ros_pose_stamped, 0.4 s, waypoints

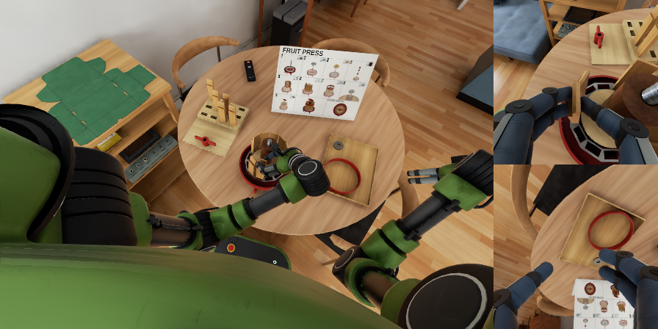R 491 -440 1000, 30 12 -95, -38 93 0, 55, tips 0 -36 145, 12 36 147, -12 35 147. L 421 56 934, 6 70 -71, 98 -16 -8, 5, tips 0 10 144, 12 -10 145, -12 -13 146. Base. Camera 91 16 1619, 41 12 -90, 29 -96 0
right_pose: {position: {x: 0.4914, y: -0.4402, z: 0.9996}, orientation: {x: -0.189, y: 0.968, z: 0.033, w: 0.161}}
right_gripper: {position: 0.0547}
right_thumb: {thumb_x: 0.0000, thumb_y: -0.0362, thumb_z: 0.1451}
right_index: {index_x: 0.0115, index_y: 0.0358, index_z: 0.1469}
right_middle: {middle_x: -0.0115, middle_y: 0.0354, middle_z: 0.1468}
left_pose: {position: {x: 0.4206, y: 0.0561, z: 0.9340}, orientation: {x: -0.714, y: -0.588, z: -0.265, w: 0.272}}
left_gripper: {position: 0.0049}
left_thumb: {thumb_x: 0.0000, thumb_y: 0.0104, thumb_z: 0.1440}
left_index: {index_x: 0.0115, index_y: -0.0098, index_z: 0.1451}
left_middle: {middle_x: -0.0115, middle_y: -0.0133, middle_z: 0.1461}
base: {forward: 0.0000, left: 0.0000, turn_left: 0.000}

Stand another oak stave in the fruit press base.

right_pose: {position: {x: 0.4914, y: -0.4403, z: 0.9995}, orientation: {x: -0.189, y: 0.968, z: 0.032, w: 0.161}}
right_gripper: {position: 0.0549}
right_thumb: {thumb_x: 0.0000, thumb_y: -0.0369, thumb_z: 0.1451}
right_index: {index_x: 0.0115, index_y: 0.0357, index_z: 0.1470}
right_middle: {middle_x: -0.0115, middle_y: 0.0353, middle_z: 0.1469}
left_pose: {position: {x: 0.4207, y: 0.0562, z: 0.9230}, orientation: {x: -0.714, y: -0.588, z: -0.265, w: 0.272}}
left_gripper: {position: 0.0000}
left_thumb: {thumb_x: 0.0000, thumb_y: -0.0107, thumb_z: 0.1330}
left_index: {index_x: 0.0115, index_y: 0.0072, index_z: 0.1370}
left_middle: {middle_x: -0.0115, middle_y: 0.0115, middle_z: 0.1332}
base: {forward: -0.0002, left: -0.0001, turn_left: 0.000}
